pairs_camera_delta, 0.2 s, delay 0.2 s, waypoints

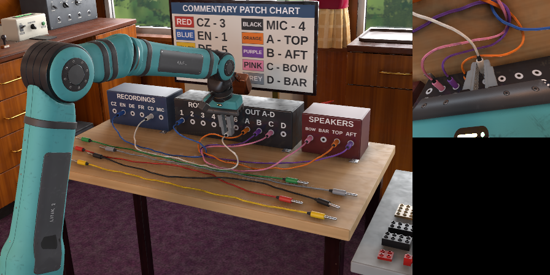R 67 -21 1658, 16 83 53, -88 -13 46, 13. Camera 648, -5 -93 -36

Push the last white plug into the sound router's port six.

position x=+2 y=-2 z=+4 grip=-13
